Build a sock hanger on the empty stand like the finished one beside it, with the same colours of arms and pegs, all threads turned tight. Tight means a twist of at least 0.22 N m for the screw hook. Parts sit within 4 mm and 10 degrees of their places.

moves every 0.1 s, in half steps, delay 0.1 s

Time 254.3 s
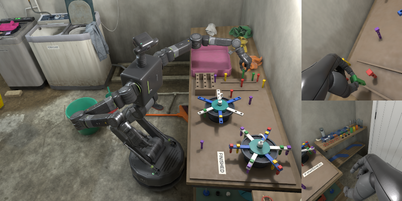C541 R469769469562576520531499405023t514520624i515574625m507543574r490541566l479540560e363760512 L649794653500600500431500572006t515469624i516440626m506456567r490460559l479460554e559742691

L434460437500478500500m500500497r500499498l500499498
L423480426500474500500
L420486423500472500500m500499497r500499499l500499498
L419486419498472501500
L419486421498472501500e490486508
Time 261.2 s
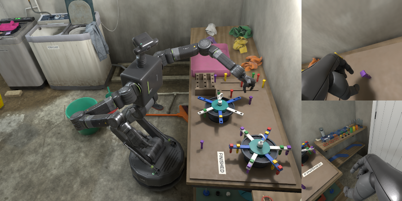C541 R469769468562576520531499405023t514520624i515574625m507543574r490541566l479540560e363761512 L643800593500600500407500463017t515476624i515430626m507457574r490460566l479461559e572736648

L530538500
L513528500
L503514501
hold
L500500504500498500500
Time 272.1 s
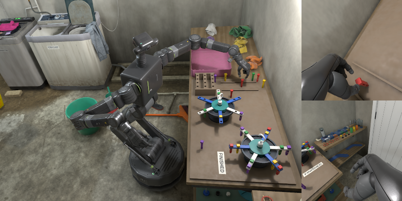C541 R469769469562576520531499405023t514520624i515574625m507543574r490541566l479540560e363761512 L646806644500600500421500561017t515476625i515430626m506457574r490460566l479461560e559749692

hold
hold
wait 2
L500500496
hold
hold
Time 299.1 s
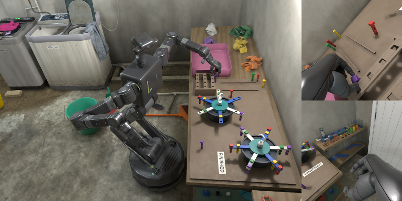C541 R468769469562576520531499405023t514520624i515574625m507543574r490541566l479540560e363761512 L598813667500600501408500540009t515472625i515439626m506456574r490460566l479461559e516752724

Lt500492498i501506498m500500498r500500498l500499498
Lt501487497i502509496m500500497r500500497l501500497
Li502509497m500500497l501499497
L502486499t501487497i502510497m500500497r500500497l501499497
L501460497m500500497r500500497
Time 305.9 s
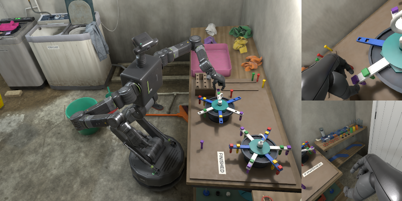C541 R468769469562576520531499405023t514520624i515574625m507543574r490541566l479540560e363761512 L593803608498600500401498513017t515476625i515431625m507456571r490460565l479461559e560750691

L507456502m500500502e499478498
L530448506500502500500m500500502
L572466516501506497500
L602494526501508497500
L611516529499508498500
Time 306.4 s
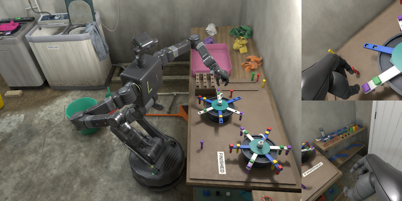C541 R468769468562576520531499405023t514520624i515574625m507543574r490541566l479540560e363761512 L604795611499600501401499516017t515476625i515431625m506457574r490460566l479461559e559747692

L595536524499508498500
L568556515
L538558509501504497500
L517544504
L507524502
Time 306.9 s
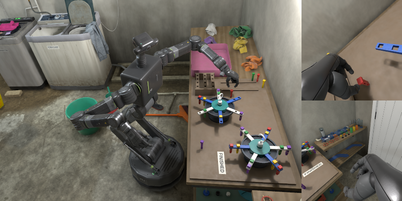C541 R469769469562576520531499405023t514520624i515574625m507543574r490541566l479540560e363761512 L619806615500600501402499521017t515476625i515431625m506457574r490460566l479461559e560751691

L502512499
hold
hold
hold
L502516499498500501500
L500530500
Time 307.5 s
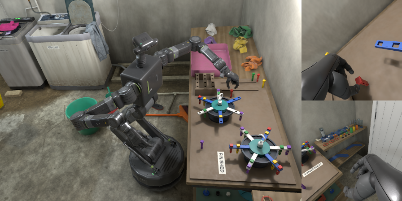C541 R469769469562576520531499405023t514520624i515574625m507543574r490541566l479540560e363761512 L619807615500600501402500520017t515476625i515431625m506457574r490460566l479461559e560751691

L500536500
L502526499e500500500
L502514499
L502506499
hold
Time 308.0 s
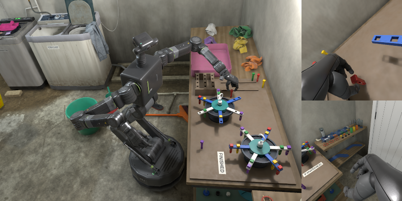C541 R469769469562576520531499405023t514520624i515574625m507543574r490541566l479540560e363761512 L619814615500600500402500520017t515476625i515431625m506457574r490460566l479461559e560752690

L502502499
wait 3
Lt500493500i500505500
hold
Li500505500
Lt500495500i500505500
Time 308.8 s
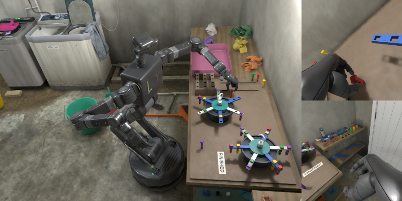C541 R469769469562576520531499405023t514520624i515574625m507543574r490541566l479540560e363761512 L619814615500600500402500520010t515470625i515435626m506457574r490460566l479461559e560752690

Lt500495500i501505500
Lt500494500i501506500
Lt500496498i500504498
Lt501492497i501508497m500500497r500500498l500500499
Lt501488496i502512496r500500497l501500497
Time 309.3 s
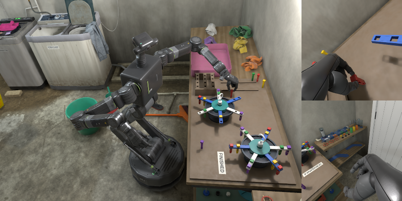C541 R468769469562576520531499405023t514520624i515574625m507543574r490541566l479540560e363761512 L619814615500600500402500520006t515468625i516437626m506457574r490460566l479461559e560752690

Lt501488496i502511497m500500497
L498484494m500500497r500500497
L494454485m500500497r500500497l500500498
L489426472499498498500m500500497l500500498
L484412457m500500497r500500497l500500498
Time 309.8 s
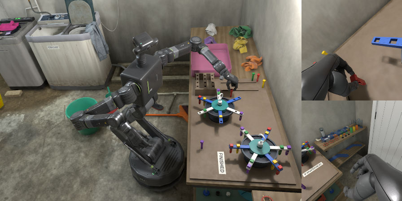C541 R469769469562576520531499405023t514520624i515574625m507543574r490541566l479540560e363761512 L619810614500600500402500520005t515467624i516438625m506456570r490460562l479460556e560752690

L478406446500498500500m500500497l500499498
L476404441m500500497r500499497l500499498e521462460
L474410437
L472418431500498500500m500500497l500499498
L469424424m500499498r499499499
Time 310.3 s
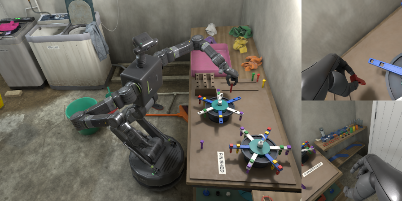C541 R469769469562576520531499405023t514520624i515574625m507543574r490541566l479540560e363761512 L613788601500600500402501519005t515467624i516438626m506456565r491459558l479459553e565744682

L465430419500498500500
L464442415e519462420
L461460408500498500500m500499499r500499499e517462408
L459478402
L456492399500496500500
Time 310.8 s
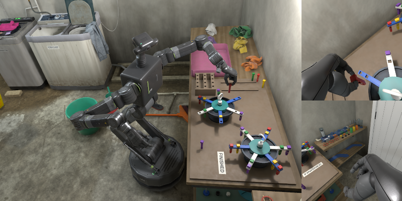C541 R469769468562576520531499405023t514520624i515574625m507543574r490541566l479540560e363761512 L603771578501600500401501517006t515467624i516438626m506455563r490458556l478459551e571734659

L458500398
L458508398
L456516399500498500500e493494396
L456522401e487494396
L457522403500496500500
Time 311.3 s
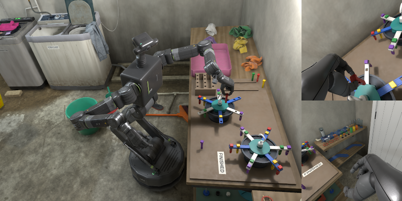C541 R469769468562576520531499405023t514520624i515574625m507543574r490541566l479540560e363761512 L591773552501600500401501515006t515467624i516438626m506455562r490458556l478459551e570732633

L457524403
L463530413
L474538435499498498500
L484540463
L493534486
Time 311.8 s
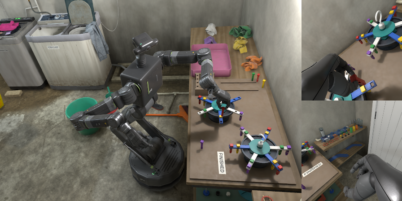C541 R469769468562576520531499405023t514520624i515574625m507543574r490541566l479540560e363761512 L582781531501600501401501512006t515467624i516438626m506455562r490458556l478459551e565737613

L500522500
L501512504
hold
L501500502t502489497i501512496r500499499
hold
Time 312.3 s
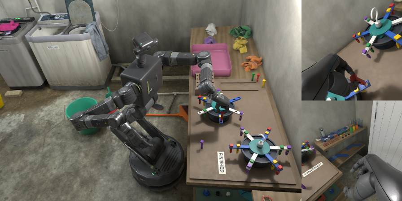C541 R469769468562576520531499405023t514520624i515574625m507543574r490541566l479540560e363761512 L582785530501600500401501512006t515467624i516438625m506455562r490458556l478459551e565738613

hold
hold
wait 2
L501498504
hold
hold
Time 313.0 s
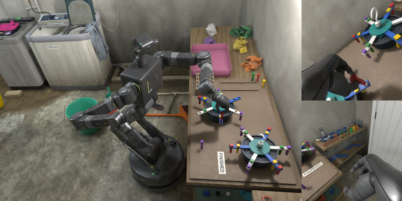C541 R469769468562576520531499405023t514520624i515574625m507543574r490541566l479540560e363761512 L582785530501600500401501512006t516467624i515438625m506455562r490457556l478459551e565738613

hold
L501502504
L501504504
L501508504501500502500
L501510502
L501512502
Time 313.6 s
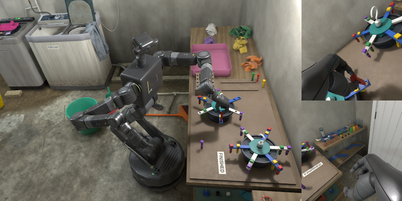C541 R469769468562576520531499405023t514520624i515574625m507543574r490541566l479540560e363761512 L582787531501600501401500512006t516467624i515438625m506455562r490457556l478459551e565739613

L501514502e499500498
L501522502
L503532501
L503548501
L501556502
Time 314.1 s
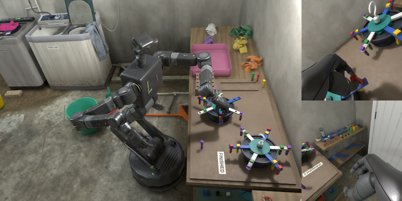C541 R469769468562576520531499405023t514520624i515574625m507543574r490541566l479540560e363761512 L582794531501600501401500512006t516467624i515438625m506455562r490457556l478459551e566742613

L501552502
L501542502
L501528502
L501514502
L501504502
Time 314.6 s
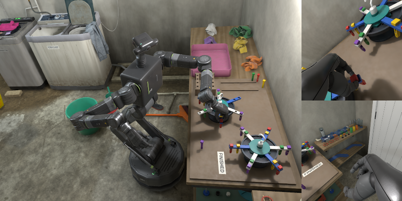C541 R469769468562576520531499405023t514520624i515574625m507543574r490541566l479540560e363761512 L582803531501600501401500512006t516467624i515438625m506455562r490457556l478459551e566748613

Lt500489497
hold
hold
Lt500494499i501506499
Lt501500500i500499500
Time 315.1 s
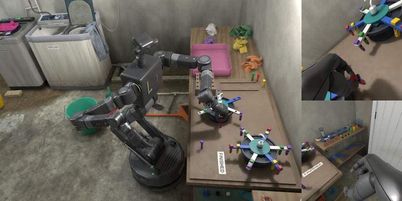C541 R469769468562576520531499405023t514520624i515574625m507543574r490541566l479540560e363761512 L582804531501600501401501512006t516468624i515439625m506455562r490457556l478459551e566748613

Lt501501500
Lt501502500i500499500
Lt500502500i500498500
Lt500502500i500497500
Lt500505500i500494500m500501504r500501504l500500502
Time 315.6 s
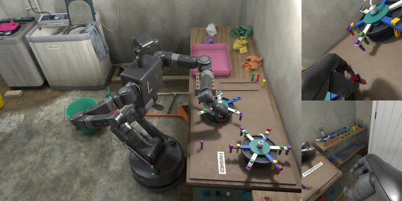C541 R469769468562576520531499405023t514520624i515574625m507543574r490541566l479540560e363761512 L582804531501600501401500512011t516471625i515435626m506455562r490457556l478459551e566748613

Lt499505500m500500505r500501503l500501503
Lm500501508r500502507l501502506
L501498502m500501508r500501504
Lm500502505l500500503
Lm500501503r500500502l500500502
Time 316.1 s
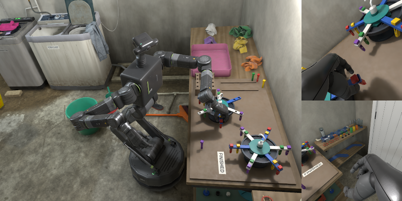C541 R469769468562576520531499405023t514520624i515574625m507543574r490541566l479540560e363761512 L582804531501600501401500512017t515475625i515430626m506456572r490459562l479461557e566748613

Lm500500502l500500502
L503496501r500500502
L503484501r500500502
L501462502l500500501e499472503
L501452502
L501456502r500501501
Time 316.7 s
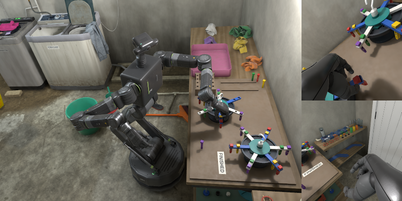C541 R469769468562576520531499405023t514520624i515574625m507543574r490541566l479540560e363761512 L582798531501600501401501512017t515476625i515430626m507457574r490459565l478461559e566744613

L501470502
L501482502
hold
hold
hold
B499501497
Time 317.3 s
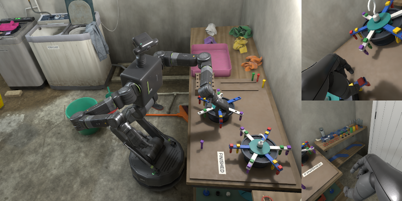C541 R469769468562576520531499405023t514520624i515574625m507543574r490541566l479540560e363761512 L582794531501600501401500512017t515476625i515430626m507457574r490460566l478461560e566742613

B496504487
L501498502 B492509474
B489515459
B486519448
B483523438
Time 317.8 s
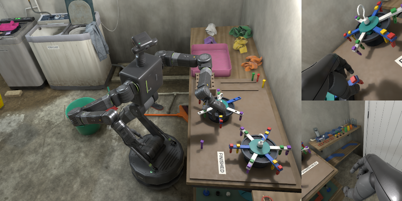C541 R456769473564576515523499403023t514520624i515574625m507543574r490541566l479540560e356761523 L574794525501600501402500521017t515476625i515430626m507457574r490460566l478461560e566742610

B480526431
B479528425
B480528424
B480527424
B481526427
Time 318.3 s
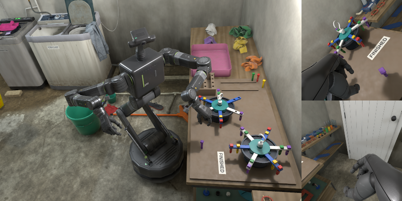C541 R422769496565576497497499400023t514520624i515574625m507543574r490541566l479540560e339761569 L549793516501600500411501546017t515476625i515430626m507457574r490460566l478461560e564742599

B482524434
B484521443
B487516454
B491512467
B495507481
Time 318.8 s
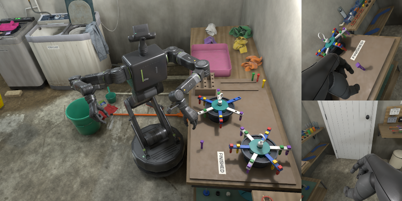C541 R399769521563576483475499403023t514520624i515574625m507543574r490541566l479540560e334761612 L528793513501600500423501564017t515476625i515430626m507457574r490460566l478461560e559742590

hold
hold
hold
hold
hold
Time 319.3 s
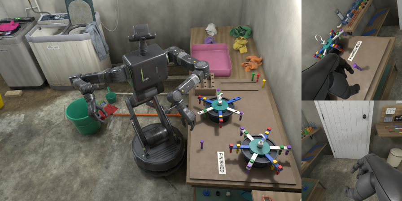C541 R397769522563576482473499404023t514520624i515574625m507543574r490541566l479540560e334761618 L526794511501600500424500565017t515476625i515430626m507457574r490460566l478461560e559742589

hold
hold
hold
L525512486500492500500
L549526471500482500500
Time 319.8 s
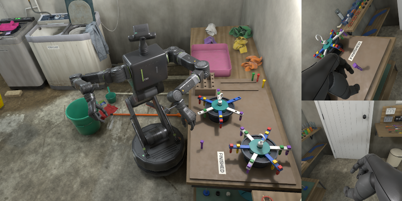C541 R397769522563576482473499404023t514520624i515574625m507543574r490541566l479540560e334761618 L528794511501600500423501564017t515476625i515430626m507457574r490460566l478461560e559742589

L569538457501474502500
L578544452501472502500
L571542456500474500500
L558538466498480501500
L535528480498488501500
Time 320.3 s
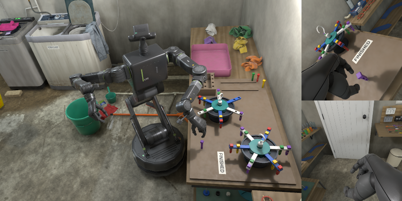C541 R398769522563576482473499404023t514520624i515574625m507543574r490541566l479540560e334761618 L543803501500600501412499548017t515476625i515430626m507457574r490460566l478461560e554748586

L520520490497494499500
L506512498
L503504501
L501498502500500500500
hold
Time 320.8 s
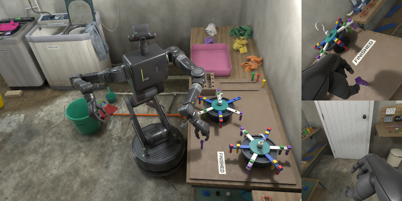C541 R398769522563576482473499404023t514520624i515574625m507543574r490541566l479540560e334761618 L546807499500600500410500544017t515476625i515430626m507457574r490460566l478461560e552752585

hold
L500516500500502500500
L501530502500504500500e497510497
L501534502
L501522502
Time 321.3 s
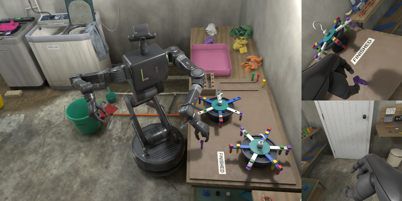C541 R398769522563576482473499404023t514520624i515574625m507543574r490541566l479540560e334761618 L546812499500600501411500545017t515476625i515430626m507457574r490460566l478461560e552753585

L501514502
L501506502
L503502501
hold
hold
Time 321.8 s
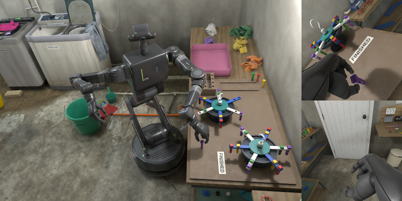C541 R398769522563576482473499404023t514520624i515574625m507543574r490541566l479540560e334761618 L546814499500600501411500546017t515476625i515430626m507457574r490460566l478461560e552754585

hold
Lt500494500i500506500
hold
Lt500494500i500506500
Lt500495500i500506500
Lt499495500i500506500
Lt500499499i500503499
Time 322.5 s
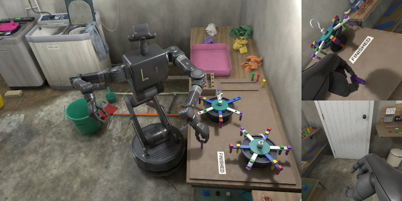C541 R398769522563576482473499404023t514520624i515574625m507543574r490541566l479540560e334761618 L546814499500600500411500546007t515469625i515437626m507457574r490460566l478461560e552754585

Lt500495498i501506498m500500499r500500499l501500499
Lt501490497i501509497m500500497r500500497l501500498
Lt502487496i502511496l501500497
Lt501487496m500500497r500500497
L502486510500504500500i502511496m500500497r500500497l500500497
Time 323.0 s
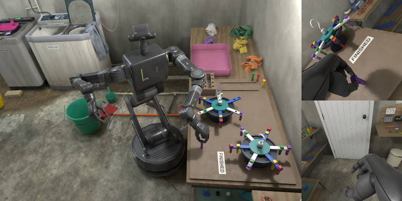C541 R398769522563576482473499404023t514520624i515574625m507543574r490541566l479540560e334761618 L546814499500600500411500546005t515468624i516439625m507456572r490460563l479461557e552754585

L503462525500510500500m500500497r500500497
L507442547500516500500t501489497i502512497m500500497r500500497l500500498
L508436567500524500500m500500497r500500497l501499498
L507434583500528500500e587456566
L508434589501530502500i501512496m500500497r500499498l500499498e579454569
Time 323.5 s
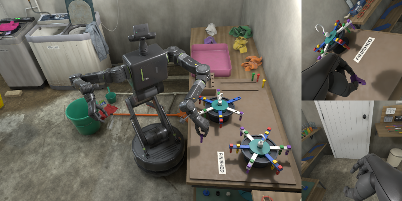C541 R398769522563576482473499404023t514520624i515574625m507543574r490541566l479540560e334761618 L547803509501600500418501557005t515468624i516439626m507456567r491460559l479460554e567747595

L508434591503532501500e573454575
L508434589502532499500m500500497r499499498l500499498
L508434589502532499500
L508436589503532501500
R503498501 L509448593503532501500m500499499r500498499l500499499
